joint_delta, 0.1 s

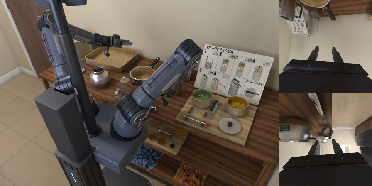R joints 22 40 8 128 69 37 11, 361 -63 135, 12 85 -51, -99 10 -7, 45. L joints 31 26 27 110 102 23 38, 593 168 316, 78 -54 -32, 53 84 -13, 45. Torso joints 587. Base. Camera -536 -653 1012, 64 44 -63, 52 -85 -7

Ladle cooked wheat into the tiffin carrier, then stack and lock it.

R452582487440475463530500 L337541394478778475289500 B500500500
